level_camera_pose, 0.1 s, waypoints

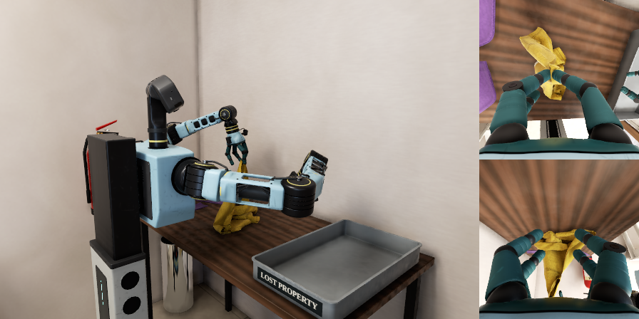R 184 400 1217, -37 82 44, -77 0 -64, 45, tips 19 -31 131, 19 30 131, -19 31 131, -19 -31 131. L 6 279 1459, 26 96 0, 72 -19 -67, 0, tips 19 -3 129, 19 -18 131, -19 -40 131, -19 37 131. Base. Camera 562, 0 18 98, 100 0 0
R546600554463582544423500436045t500500500i500500500m500500500r500500500 L502570615526596500572481433000t500500500i500500500m500500500r500500500 B500500500

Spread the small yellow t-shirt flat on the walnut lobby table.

R546600554463582544423500436044 L495565623526597500572481433001t500493496i500516494m500499500 B500499500
